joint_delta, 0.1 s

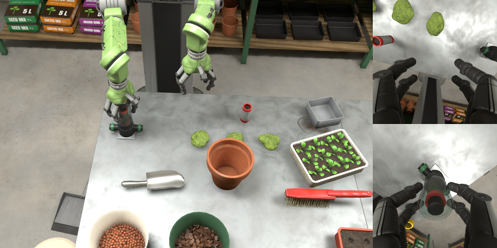R joints -11 15 69 14 138 121 -170, 597 -103 1005, 0 0 -100, 76 -65 0, 43, tips 19 -29 146, 18 30 146, -18 31 146, -18 -30 146. L joints -6 -5 86 34 113 156 -134, 529 150 1090, 0 0 -100, 29 -96 0, 70, tips 18 44 147, 18 -43 147, -18 -43 147, -18 43 147. Torso joints 810. Base. Camera 1457 144 2110, -60 -1 -80, -5 100 2

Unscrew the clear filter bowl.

R502496480535495514655515t499491501i500507501m500507501r500493500 L500500500500500500500501t500500500i500500500m500500500r500500500 B500500500
